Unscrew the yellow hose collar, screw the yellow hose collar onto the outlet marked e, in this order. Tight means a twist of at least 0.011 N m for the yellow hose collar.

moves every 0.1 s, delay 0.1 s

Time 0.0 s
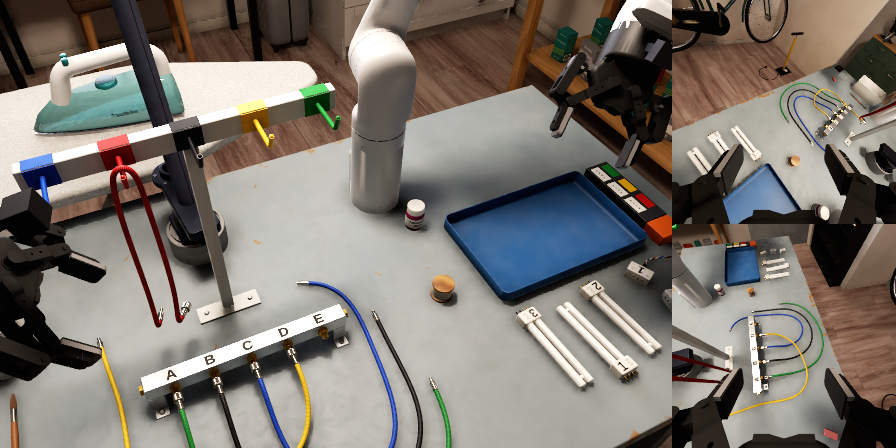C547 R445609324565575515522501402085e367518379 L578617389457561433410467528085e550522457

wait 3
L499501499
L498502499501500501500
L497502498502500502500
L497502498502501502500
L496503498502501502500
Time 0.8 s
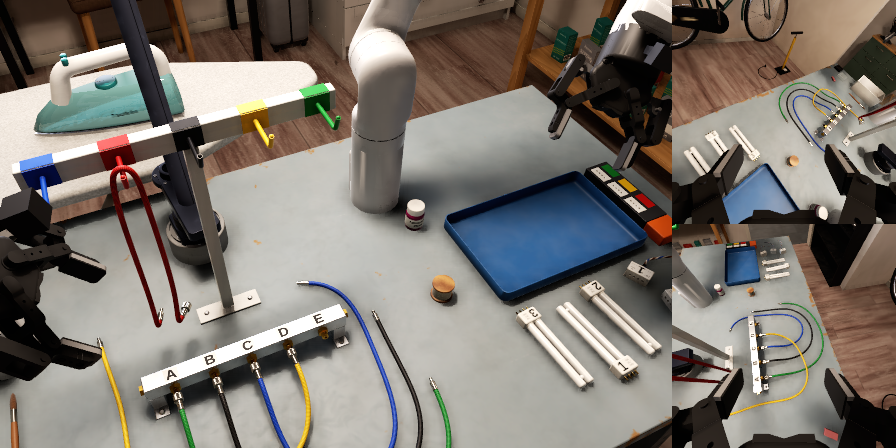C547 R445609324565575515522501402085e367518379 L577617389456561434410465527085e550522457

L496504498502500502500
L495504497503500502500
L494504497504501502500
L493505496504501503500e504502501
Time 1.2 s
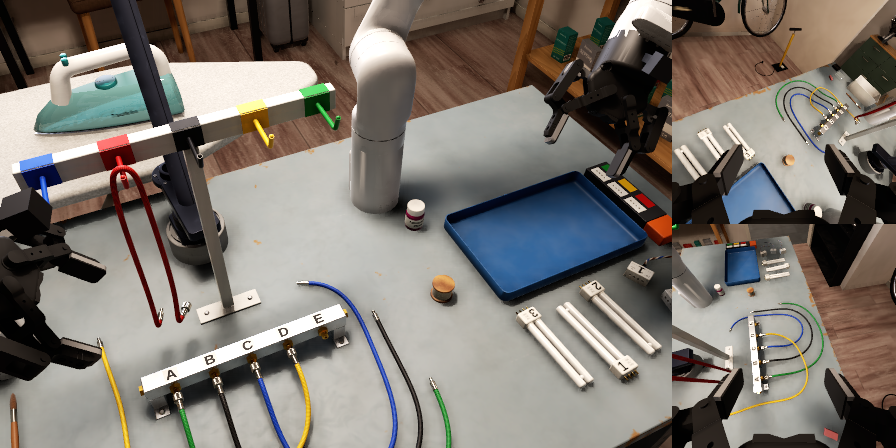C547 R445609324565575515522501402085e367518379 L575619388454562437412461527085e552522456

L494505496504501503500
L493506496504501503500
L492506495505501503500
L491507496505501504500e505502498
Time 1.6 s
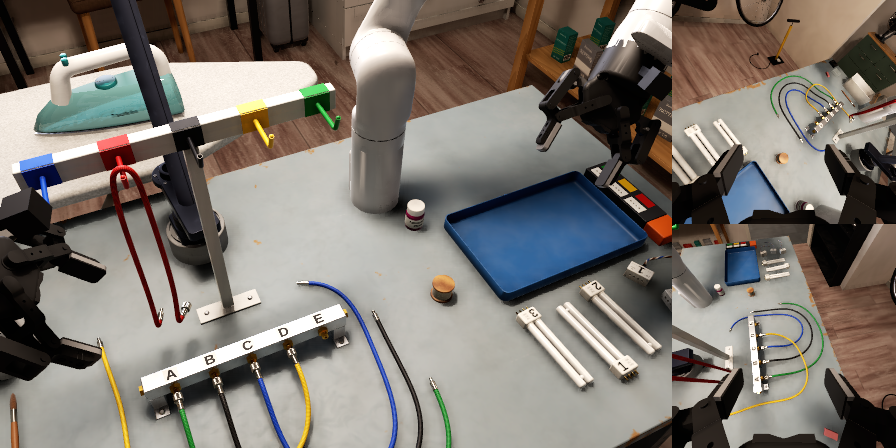C547 R445609324565575515522501402085e367518379 L572621386450563441414456526085e554523456

L491507496505501503500e506502499
L491507495506501503500e505502498
L489507495507501503500e505502497
L489508495507501503500e506502496
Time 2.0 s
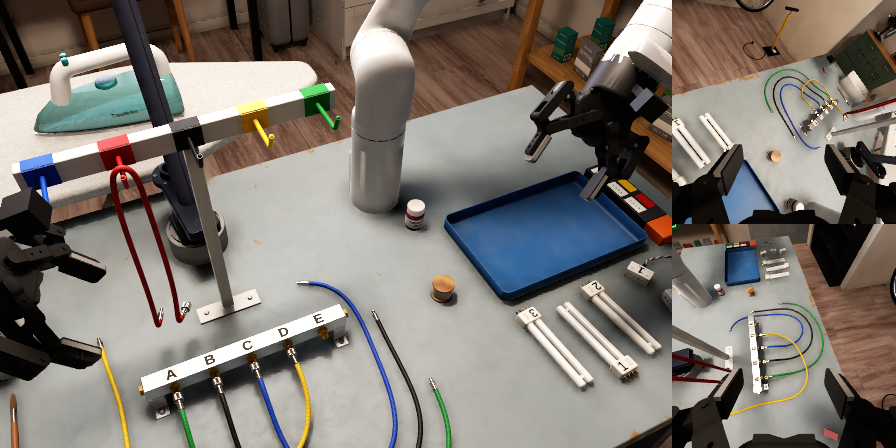C547 R445609324565575515522501402085e367518379 L568624384445565448417449523085e556524454

L489508495507501503500e506502495
L489508495507501503500e506502495
L489507495507501503500e506502495
L488508495507500503500e506503495
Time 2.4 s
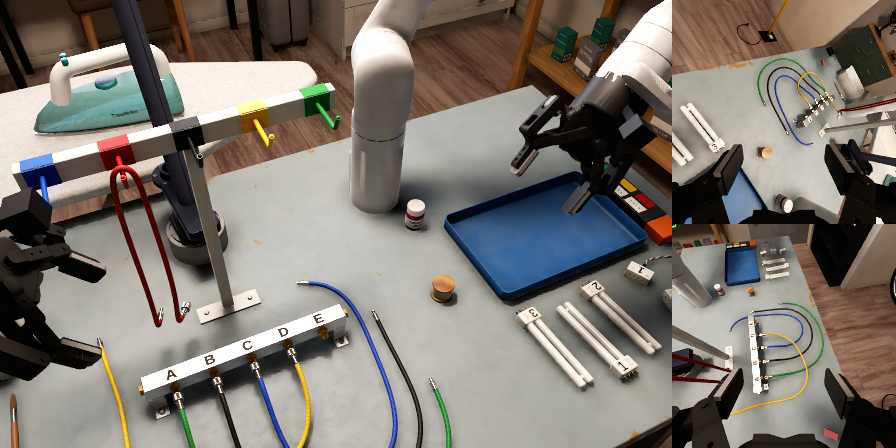C547 R445609324565575515522501402085e367518379 L563628382441568456420443518085e559525453

L488508494507500502500e506503494
L488509495508501502500e507503494
L487508495508501502500e507503493
L487508495508501501500e506503493
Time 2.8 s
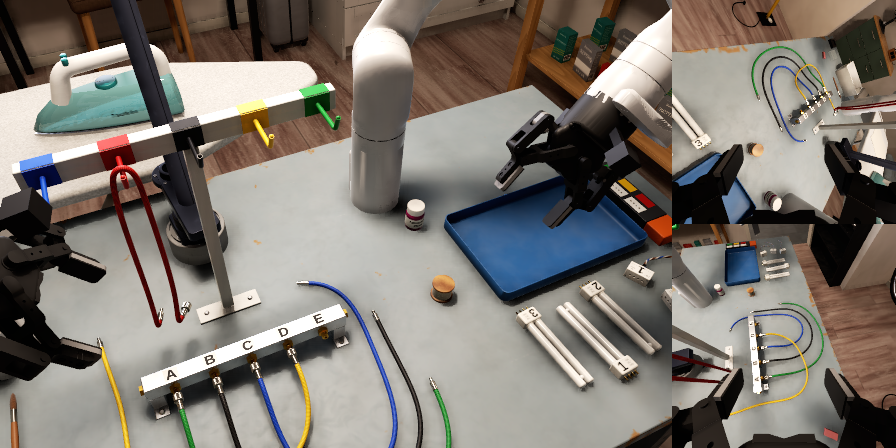C547 R445609324565575515522501402085e367518379 L558632379438570464423438512085e562527450

L487508494508501501500e506503493
L487509494508501501500e507503492
L487509494508500500500e506503492
L487508494508500500500e506503492
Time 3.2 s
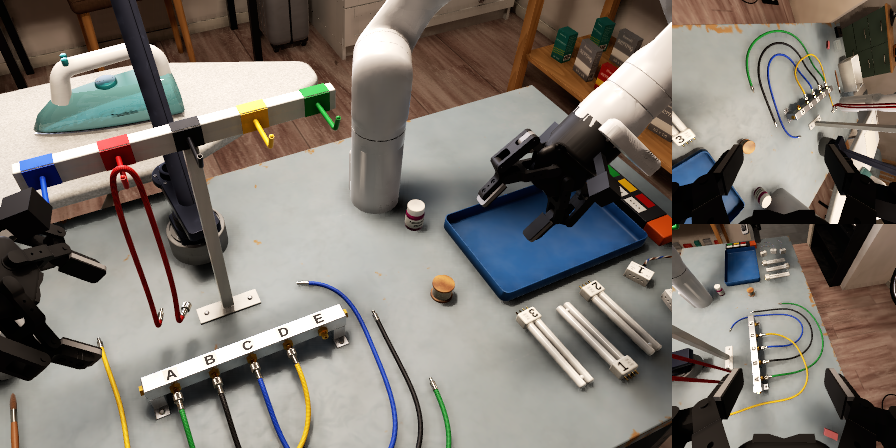C547 R445609324565575515522501402085e367518379 L552636377436572474424435505085e566528447

L487507494508500500500e506504492
L487508494507500499500e506504491
L486508494507500499500e505504491
L486507494507500499500e506504490
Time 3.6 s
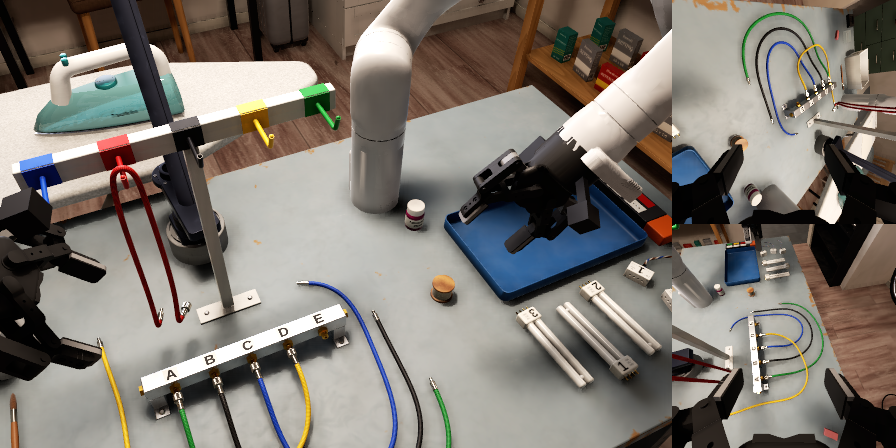C547 R445609324565575515522501402085e367518379 L546639374436575483424435497085e569530443

L487507494507500499500e505504490
L487507494506500498500e505504490
L486507493506500498500e505504490
L485506493506499498500e504504489
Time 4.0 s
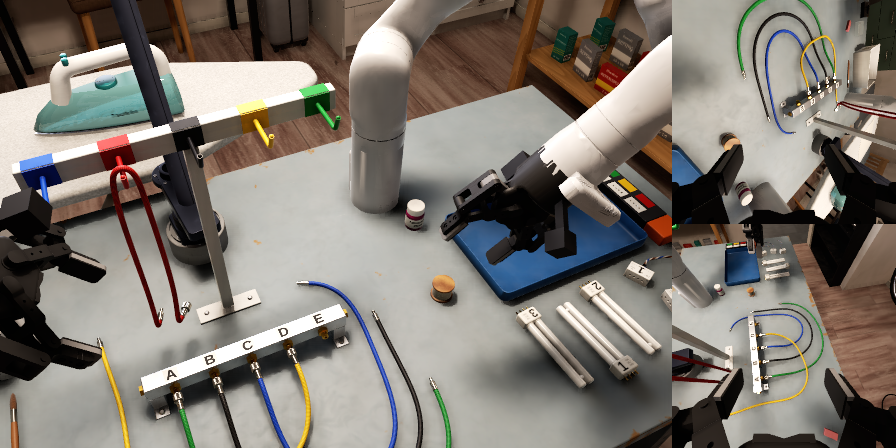C547 R445609324565575515522501402085e367518379 L540643372438578491423437490085e571532438

L486506493505499498500e504504490
L486506493505499498500e504504490
L486505493505499498500e504504489
L485504493504499498500e503504489
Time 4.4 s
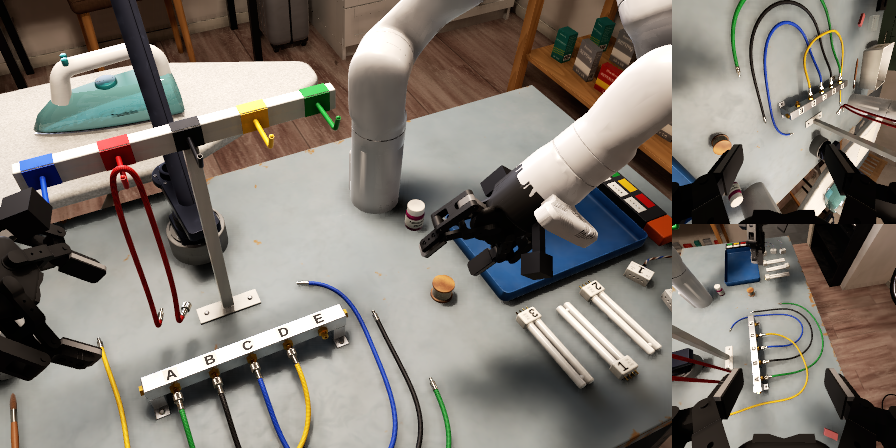C547 R445609324565575515522501402085e367518379 L534645369440580497422440484085e574534433

L486505493504499498500e503504489
L485504493504499498500e503505489
L485504493503499498500e503504490
L485504493503499498500e502504490
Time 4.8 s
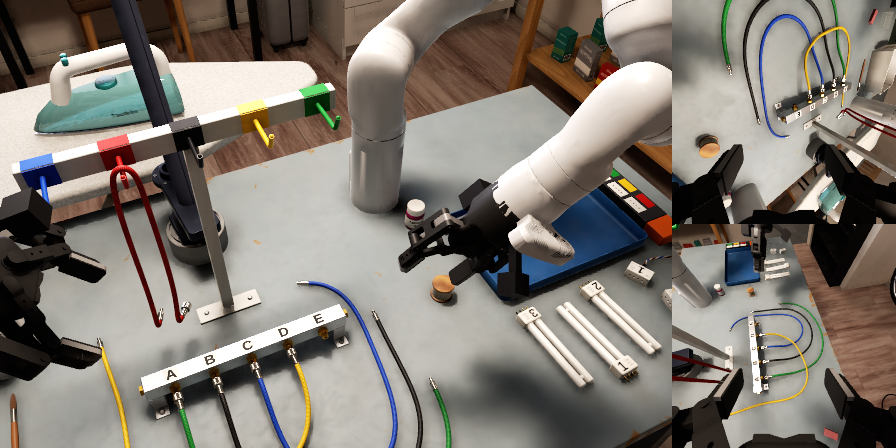C547 R445609324565575515522501402085e367518379 L527647365442582501420444479085e575536428

L485503494503499498500e502504490
L486502493502499498500e502504491
L485503493502498498500e501504490
L485503494502498498500e501504490
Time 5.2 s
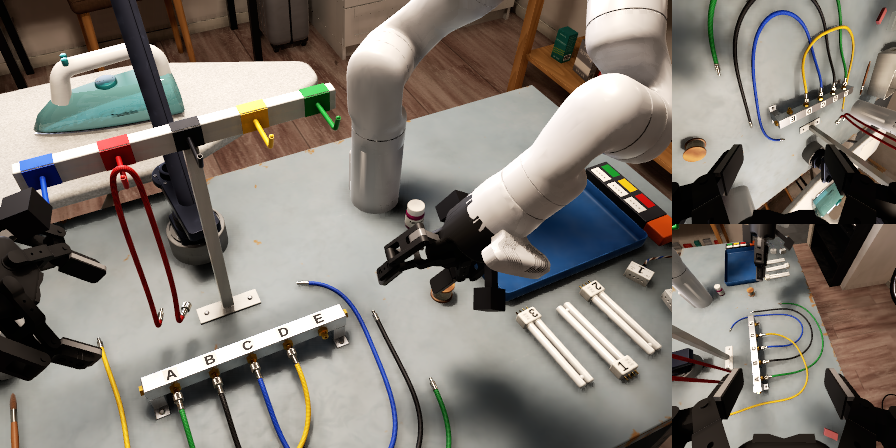C547 R445609324565575515522501402085e367518379 L521649362445583504419447475085e576538423

L485502494502499499500e501504490
L486501494501499499500e501504491
L486501495501498499500e501503492
L487501495501498499500e500503492
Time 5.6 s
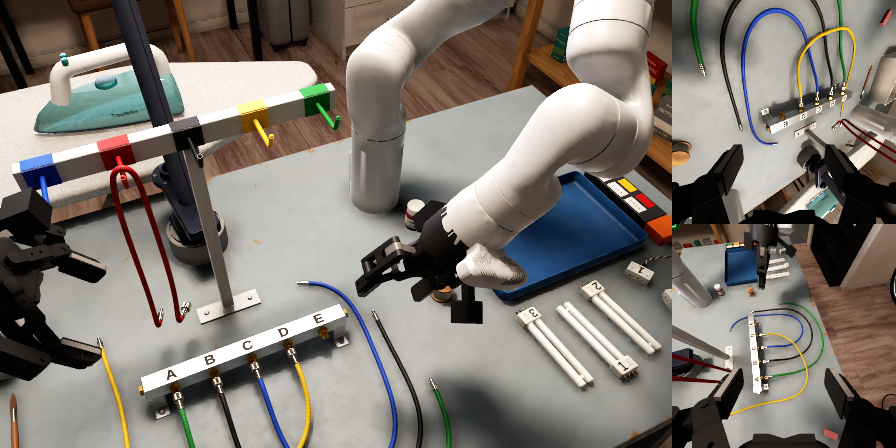C547 R445609324565575515522501402085e367518379 L514650360446584505418450472085e577540419

L487501495501499499500e501504491
L487500496501499499500e501504492
L488500496501498499500e500503493
L488500496e499503493
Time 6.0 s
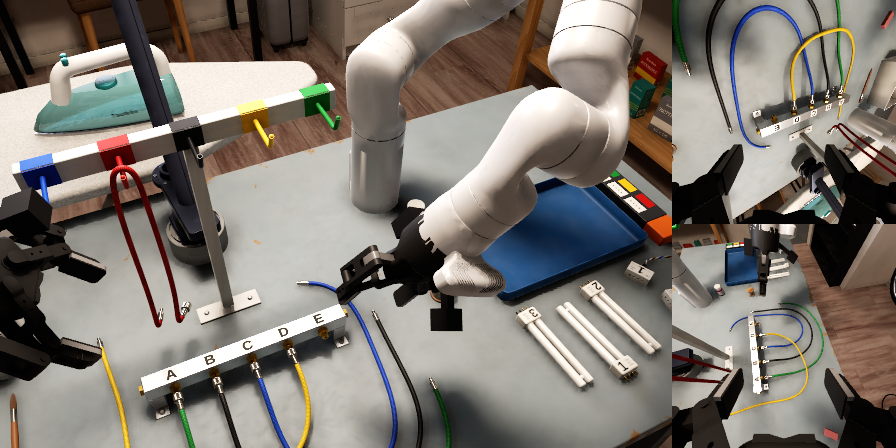C547 R445609324565575515522501402085e367518379 L508650358447585506418451469085e577542415

L489500496500499500500e500503493
L489500497501499500500e500503494
L491500498501499500500e500503494
L492500497500499500500e500502495
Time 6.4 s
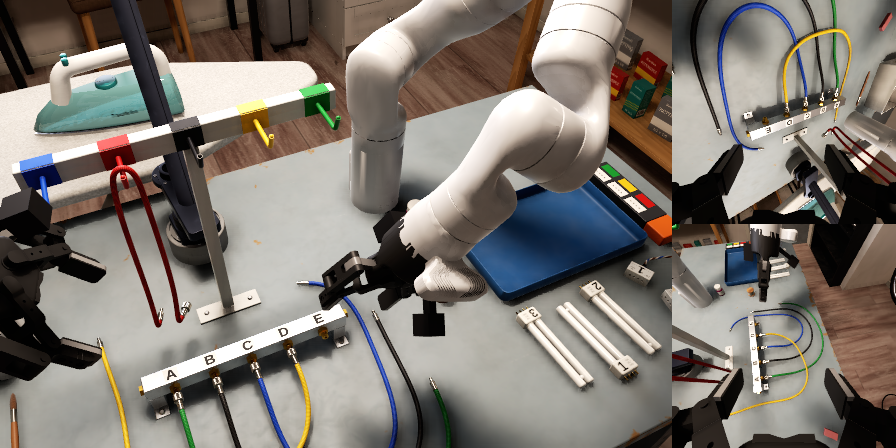C547 R445609324565575515522501402085e367518379 L503650356448585506419452467085e577543412

L492500497500499500500e500502496
L492500498500499500500e500502496
L494499499e500501497
L495500499e500501497
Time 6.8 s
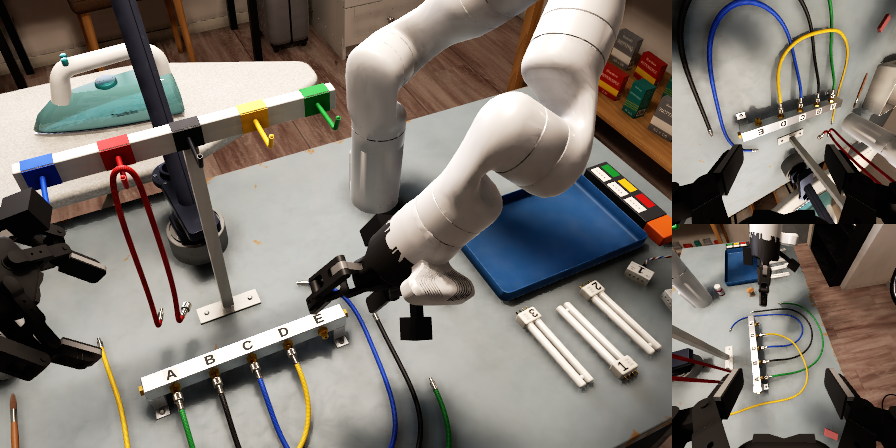C547 R445609324565575515522501402085e367518379 L500650355448585505419453465085e577544410

L496500499500499500500e500501497
L497500499e500501498
L498499499e500500498
L498499500e500500499
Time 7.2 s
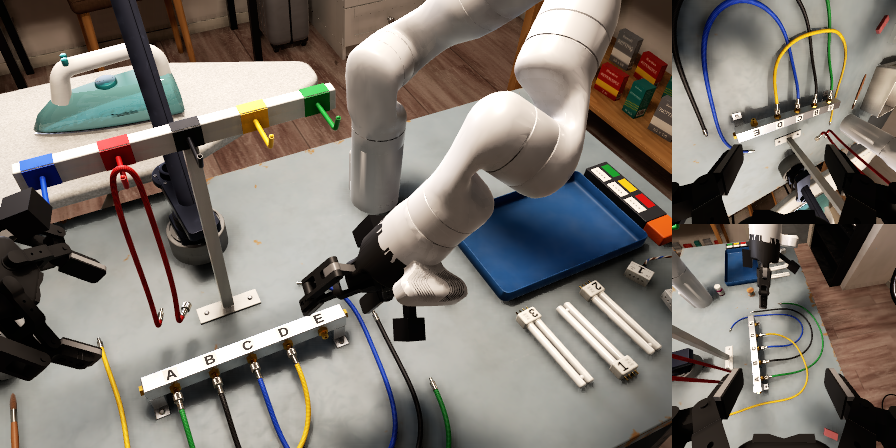C547 R445609324565575515522501402085e367518379 L498650354448585505419453464085e577544409

L499500500
hold
hold
L500515502498500507460
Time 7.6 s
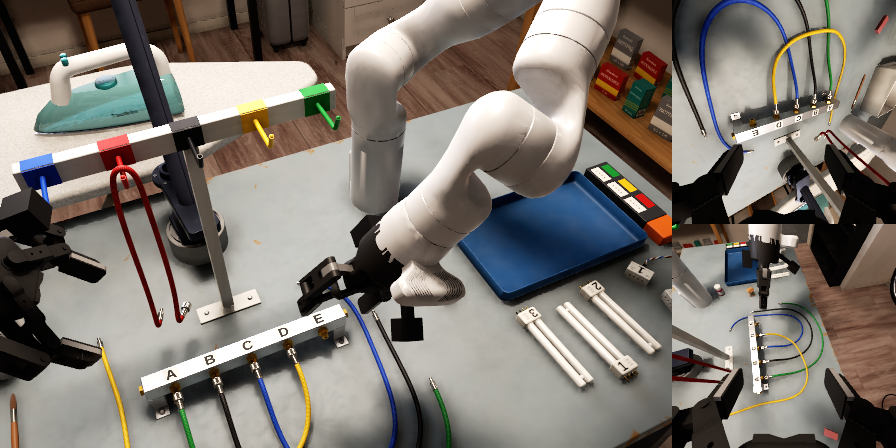C547 R445609324565575515522501402085e367518379 L498650354448585505419453464085e577544409

L500530504495500513460
L500537505493500516460
L497534504492500517500
L495534504492499517460
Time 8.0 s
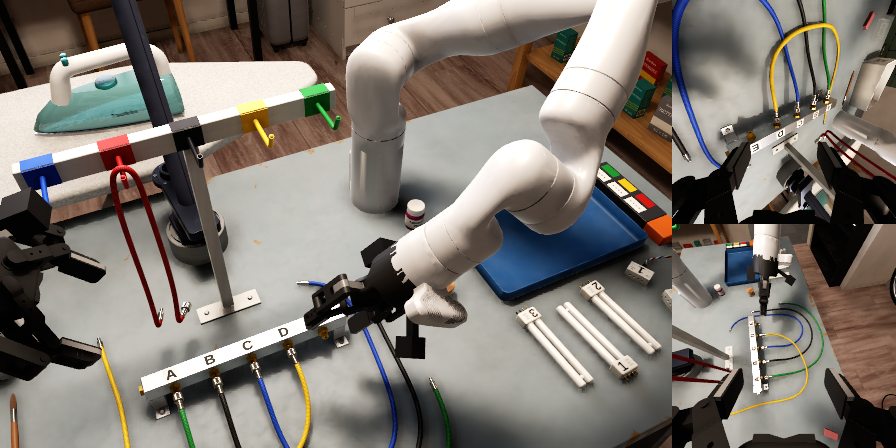C547 R445609324565575515522501402085e367518379 L497663356433574499430436469062e591559408

L491533503492499516472
L485531502493499516500
L481527500494499515500e526582502
L480520499496500509500
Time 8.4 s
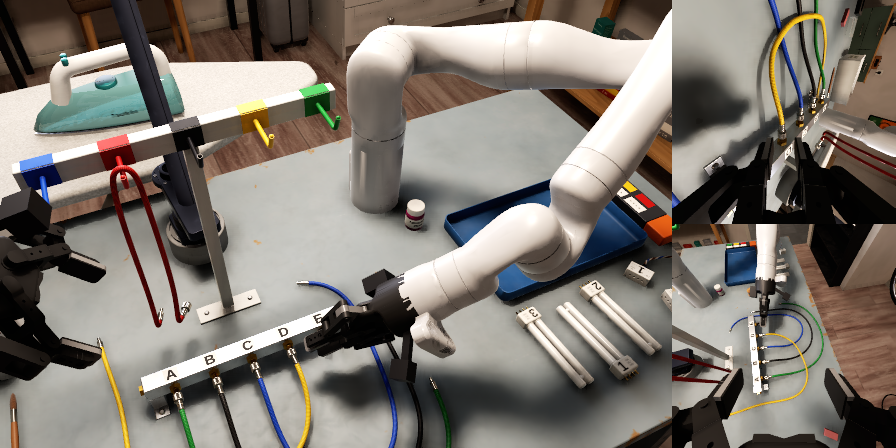C547 R445609324565575515522501402085e367518379 L491677357417554492448417477024e610591409

L482513498
L486507499
L492505499
L497503499
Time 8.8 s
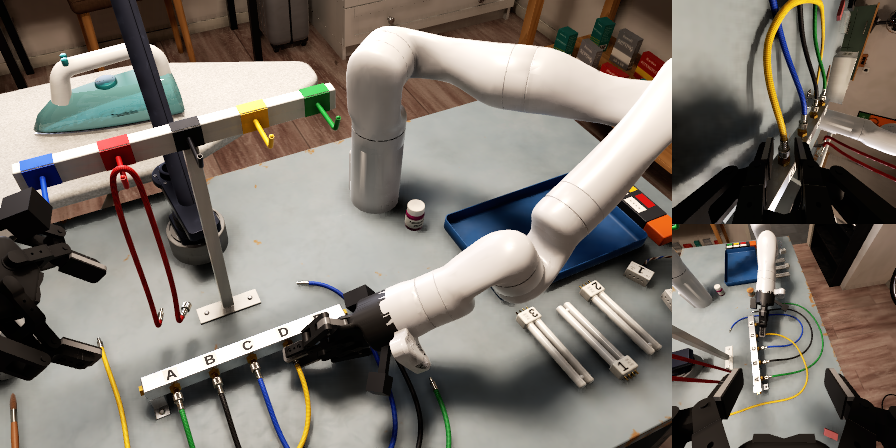C547 R445609324565575515522501402085e367518379 L485682356414550491453414479024e612607404

hold
hold
L500499500500500500484
hold
L500500500
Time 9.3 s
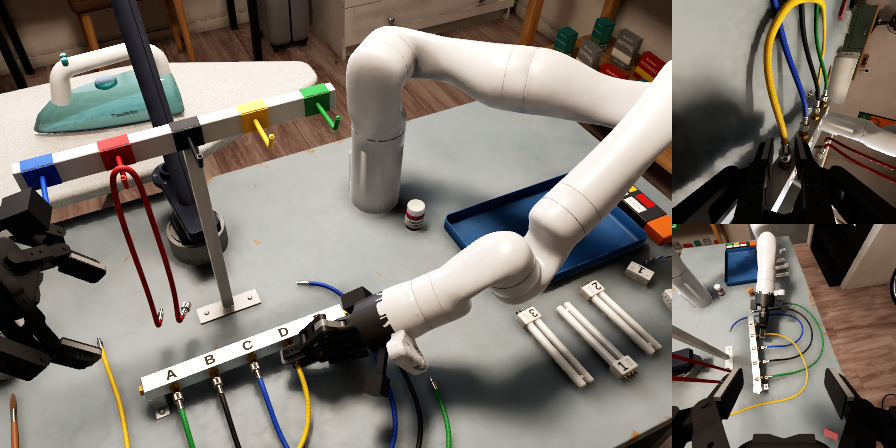C547 R445609324565575515522501402085e367518379 L484682356414550491453414479024e611607403

hold
hold
hold
L500500500500500500495
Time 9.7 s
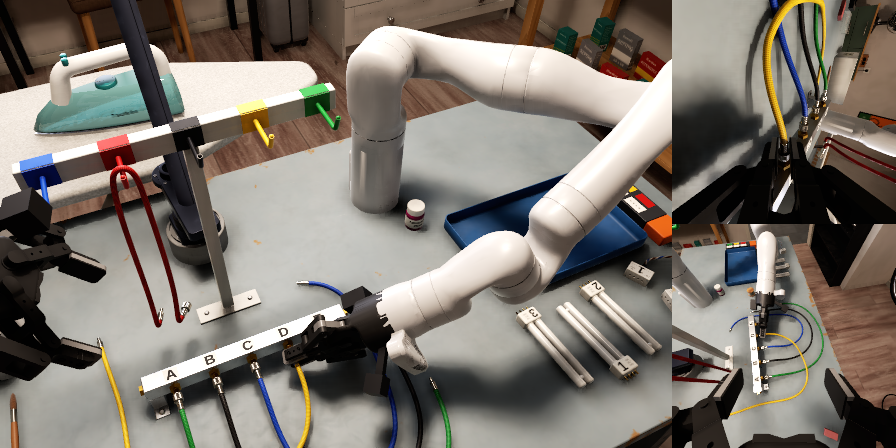C547 R445609324565575515522501402085e367518379 L484682356414550491453414479012e611607403

hold
hold
L500500500503500493500
L500499500506500485500
L499500500508500482500
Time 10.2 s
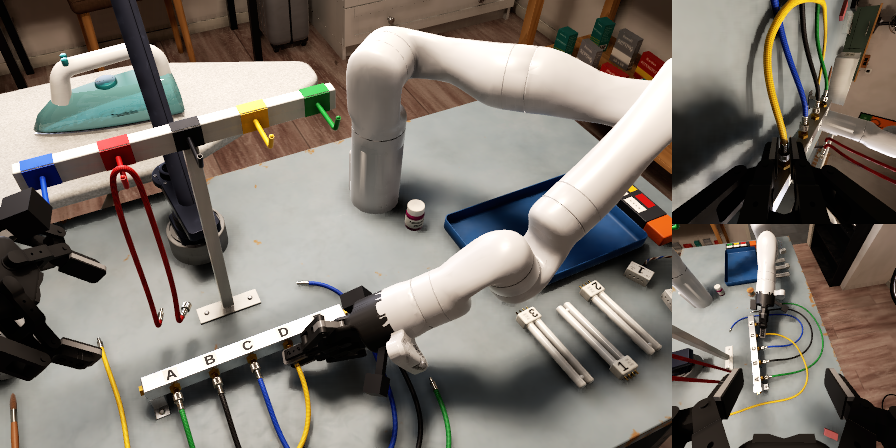C547 R445609324565575515522501402085e367518379 L484682356416553491450417477012e609602401

L499500500508500482500
L499500500508500482500
L499500500508500482500
L499500500507500483500
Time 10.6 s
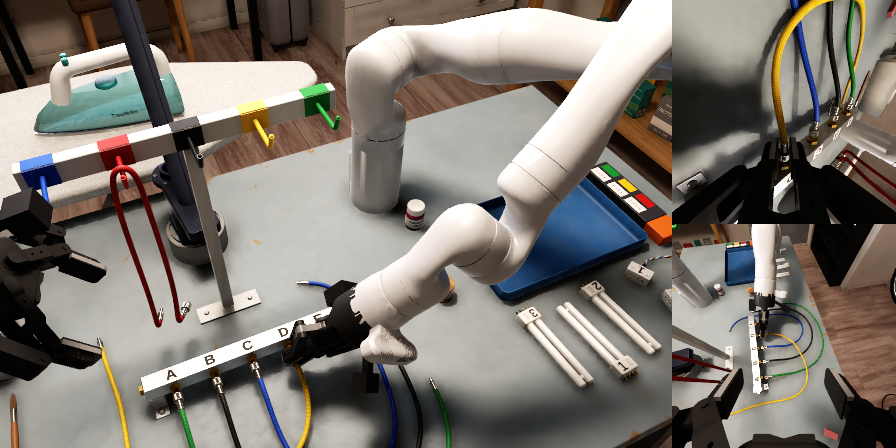C547 R445609324565575515522501402085e367518379 L484682356434575499429437468012e587570389

L499500500507500483500
L498500500507501483500
L498499500507501483500
L498499500507500483500e444482489
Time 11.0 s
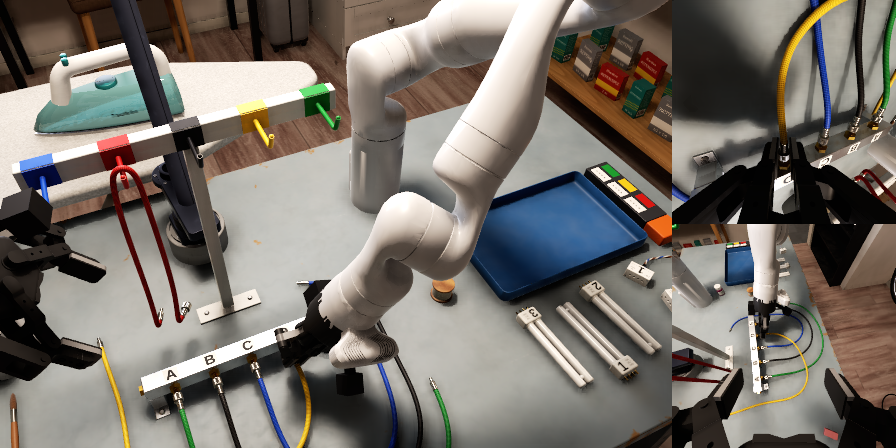C547 R445609324565575515522501402085e367518379 L484682356456589509415462462012e560552382

L498499500507500483500e447489489
L498499500507500483500e449494489
L498499500507500483500e452499488
L498499500507500483500
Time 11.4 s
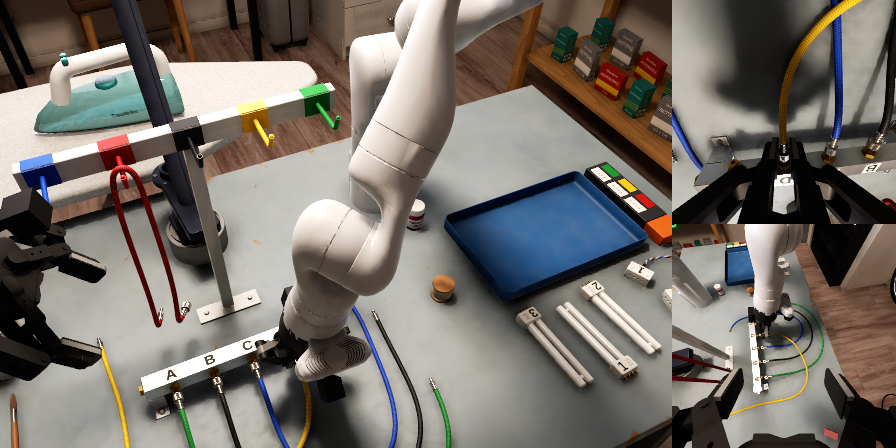C547 R445609324565575515522501402085e367518379 L484682356481596520409491460012e536546377

L497499500507500483500
L497499500507500483500
L497499500507500485510
L497499500504500491509
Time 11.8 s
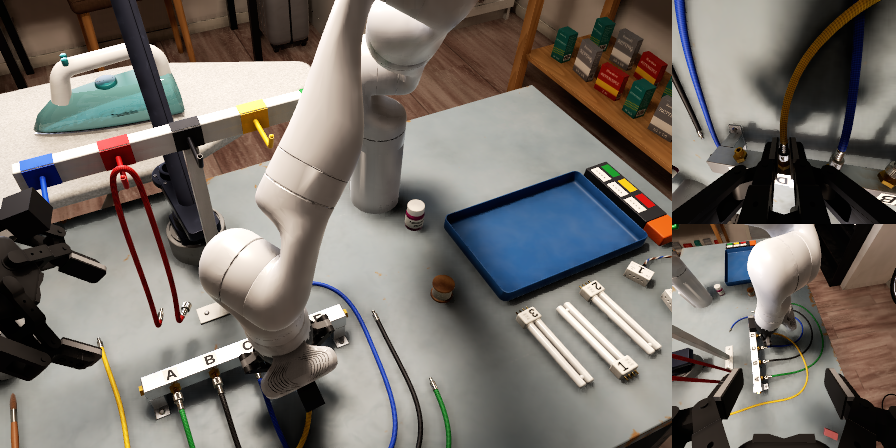C547 R445609324565575515522501402085e367518379 L484682356507595532411520460012e516550371

hold
hold
L501501500500500501500
L501502501497500508500
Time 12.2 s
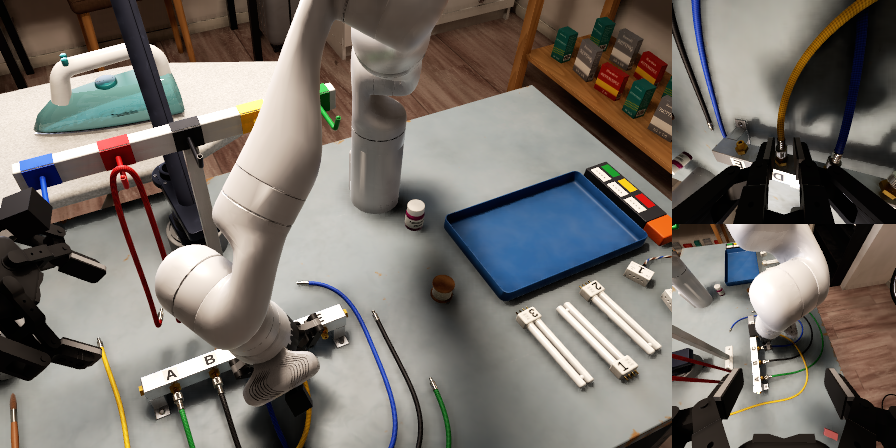C547 R445609324565575515522501402085e367518379 L483681355515593535413529461021e510552369

L501501501494500515500
L502499499492500517500
L501499500492500518500
L501500500492500519500
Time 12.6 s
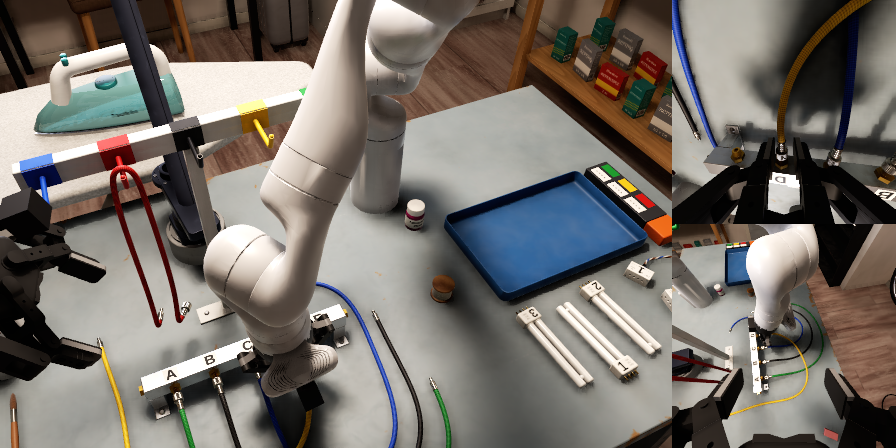C547 R445609324565575515522501402085e367518379 L483682356499596528409511460021e521548373

L502500500492500519500
L501500500492500518500e556504512
L502500500492500518500e560511511
L501500501493500519500e562517511
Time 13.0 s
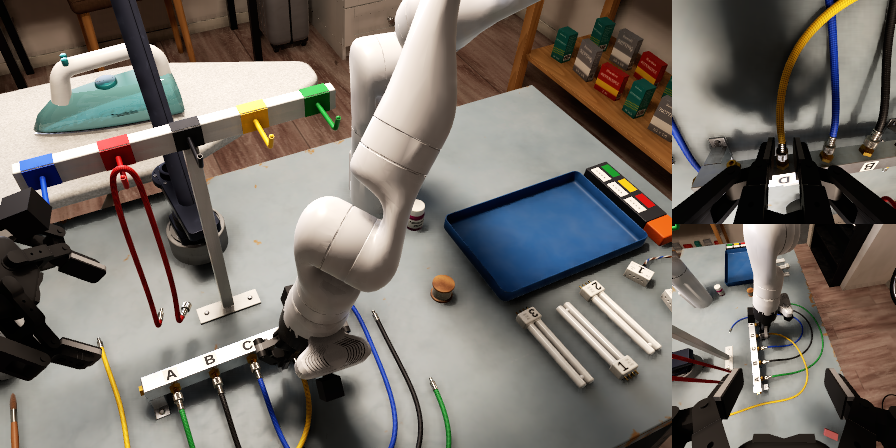C547 R445609324565575515522501402085e367518379 L483682356474595516410482461021e542546379

L501500500493499519500
L501501501492499519500
L501501501492500519500
L501500500492500519500
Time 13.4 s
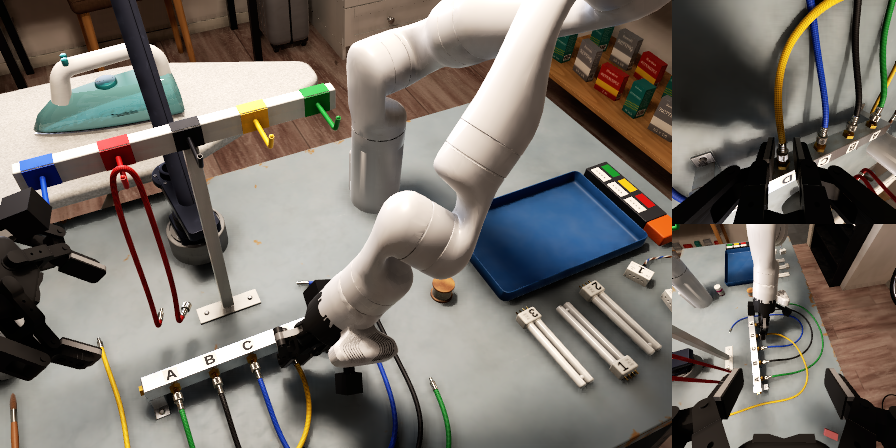C547 R445609324565575515522501402085e367518379 L484682356449586505419454464021e567555383

L501500500492500519500
L501501500492500519500
L501501501493500519500
L501501499493499518500
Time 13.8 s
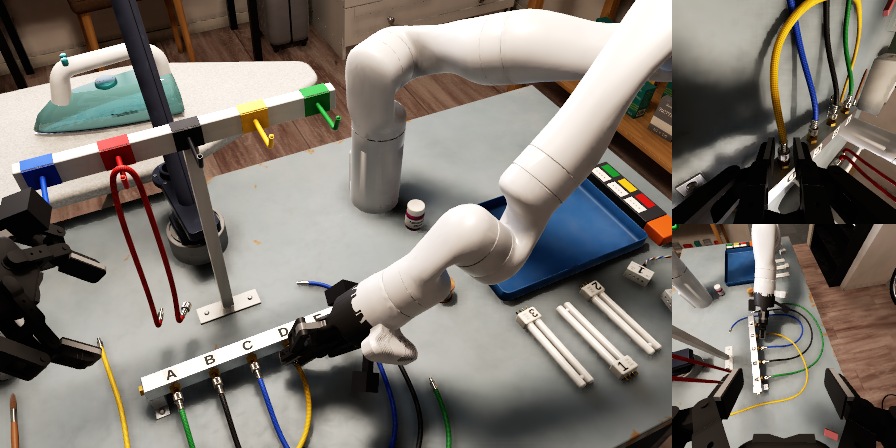C547 R445609324565575515522501402085e367518379 L484682356428569497435430472021e595578392

L500500499493499517500
L500500500495500511500
hold
hold
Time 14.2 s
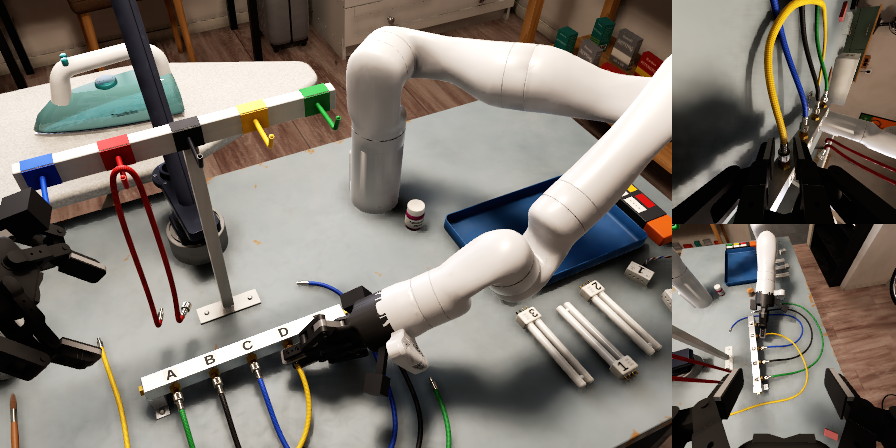C547 R445609324565575515522501402085e367518379 L484682356414550490452415479021e611605403

L500500500500500500487
hold
hold
hold
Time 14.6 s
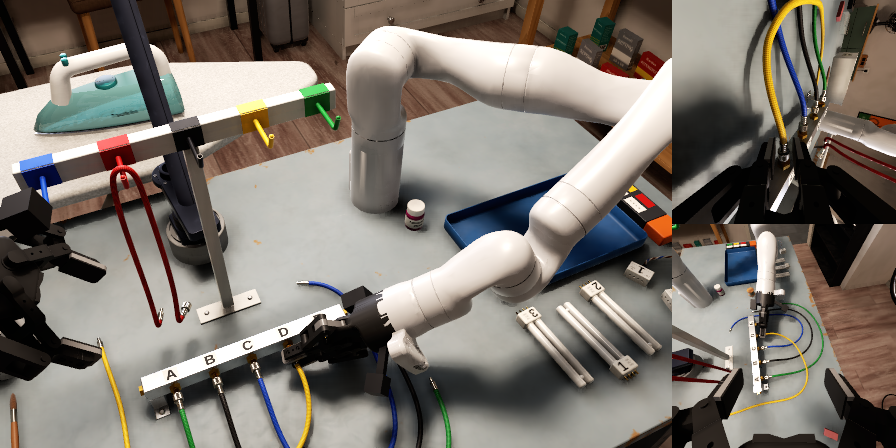C547 R445609324565575515522501402085e367518379 L484682356414550490453414480013e611606403

hold
L499500500500500500495
hold
hold
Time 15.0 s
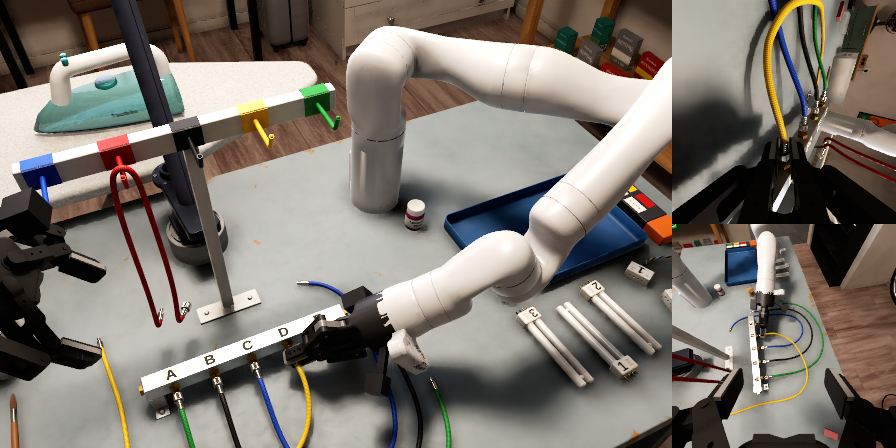C547 R445609324565575515522501402085e367518379 L484682356414550490453414479012e611606403

L499500500504500492500
L499500500507500485500
L498500500508500482500
L498500500508500482500
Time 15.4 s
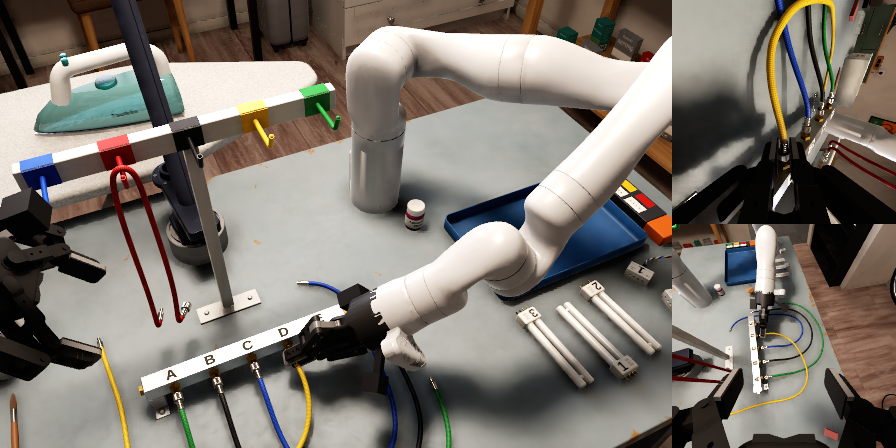C547 R445609324565575515522501402085e367518379 L484682356420559493444421475012e604592397

L498500500508500482500
L498500500508500483500
L498500500507501483500e440454482
L498500500507500482500e438460485
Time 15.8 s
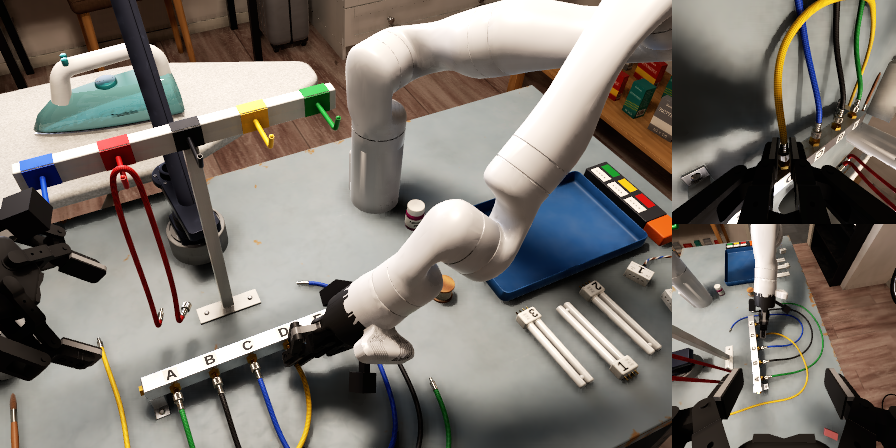C547 R445609324565575515522501402085e367518379 L484682356439579501425443466012e580564387

L498500500508500482500e436466487
L498500500508500483500e437473488
L498500500507500483500e440480490
L497500500507500482500e444487490
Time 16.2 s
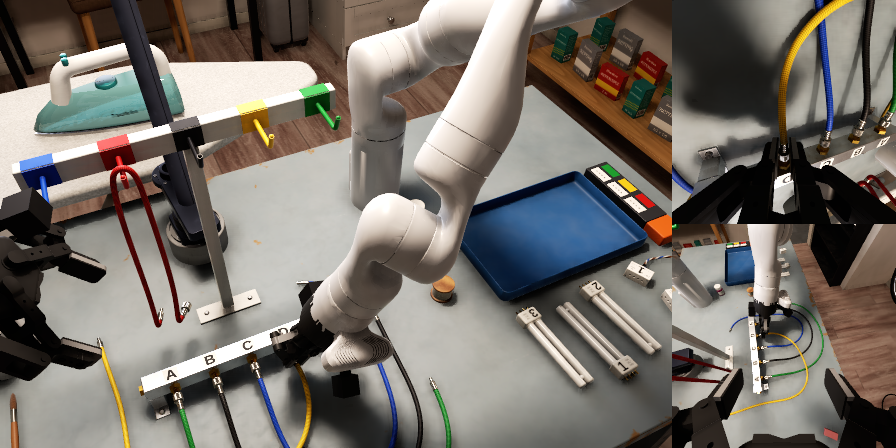C547 R445609324565575515522501402085e367518379 L484682356462592512413469461012e553549381

L497500500507500482500
L497500500507500483500
L497500500507500483500
L497500500507500483500
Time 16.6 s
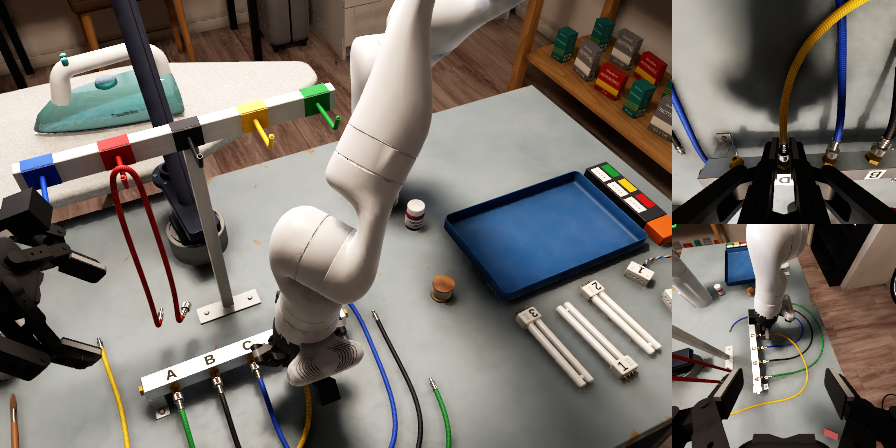C547 R445609324565575515522501402085e367518379 L484682356488596524409498459012e530546375

L497500500507500483500
L497500500506500484510
L497500501504500490509
hold
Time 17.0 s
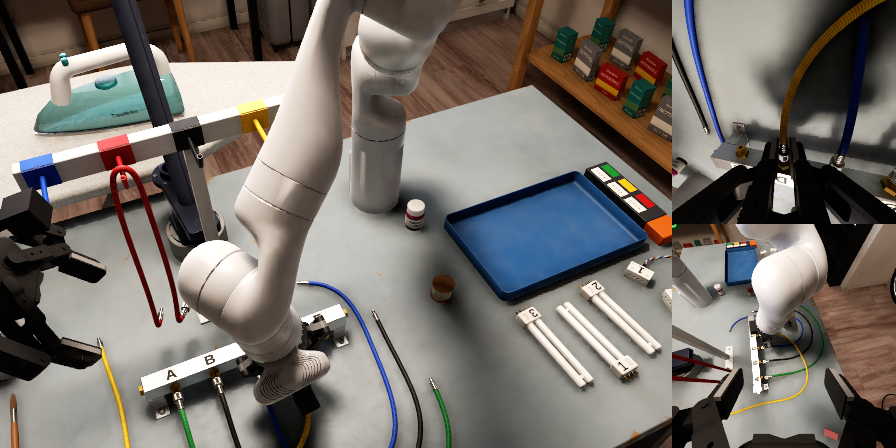C547 R445609324565575515522501402085e367518379 L484682355513593534412526461012e511552369

hold
L501500499499500501500
L501500499496500508500
L501500500493500515500
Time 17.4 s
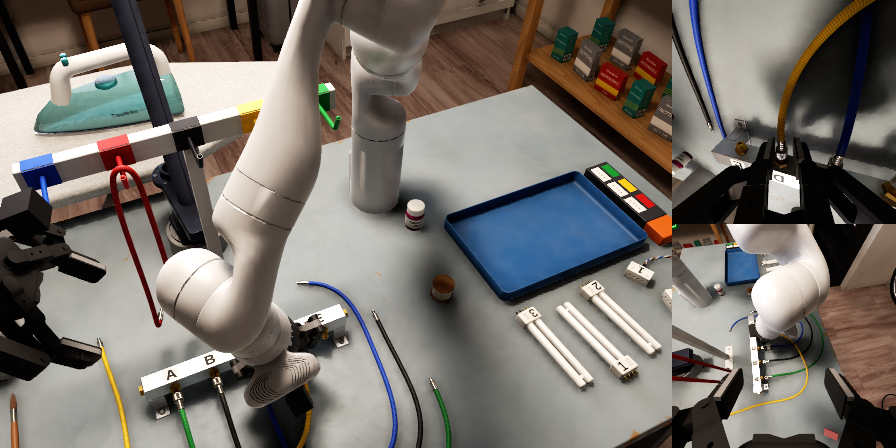C547 R445609324565575515522501402085e367518379 L483682356515592535412529461021e509553369

L502499499492500517500
L501498500492500518500
L502499500492499518500
L501500500492499519500
